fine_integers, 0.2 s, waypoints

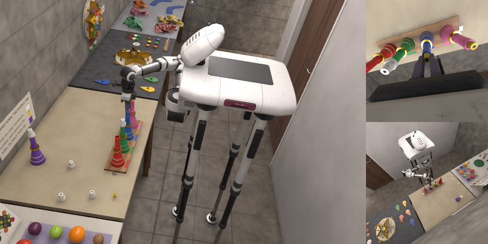R 525 -100 236, 0 0 -100, -4 -100 0, 14. Base. Camera 197 1242 1301, 0 -77 -63, -99 -10 12
52511,-10042,23649,31379,-705,34,1447,0,0,0

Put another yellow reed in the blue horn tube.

52515,-10055,23455,31378,-712,26,20,3,-23,-2
